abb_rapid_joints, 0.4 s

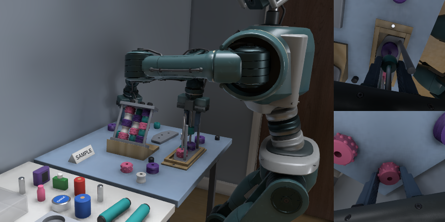R joints 78 19 -105 37 -95 61 -122, 660 -270 25, 21 -14 -97, 56 83 0, 40. L joints 85 3 -101 112 -100 82 16, 276 -59 107, 2 1 -100, -100 8 -2, 29. Torso joints 378. Base. Camera -58 1092 510, 34 -90 -28, -93 -36 4
T_ROB_R: MoveAbsJ [78.1,19.1,-104.6,37.4,-94.9,61.5,-122.0], vmax, fine, tool0;
T_ROB_R: g_MoveTo 40.3;
T_ROB_L: MoveAbsJ [85.1,2.7,-101.1,112.3,-99.8,82.1,16.2], vmax, fine, tool0;
T_ROB_L: g_MoveTo 28.8;
Set_torso [378.4];
Set_base [0.0,0.0,0.0];

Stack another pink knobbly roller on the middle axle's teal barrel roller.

T_ROB_R: g_MoveTo 26.7;
T_ROB_L: MoveAbsJ [84.6,2.7,-101.7,112.0,-100.4,81.7,16.1], vmax, fine, tool0;
T_ROB_L: g_MoveTo 39.0;
Set_base [-0.2,-0.2,0.0];
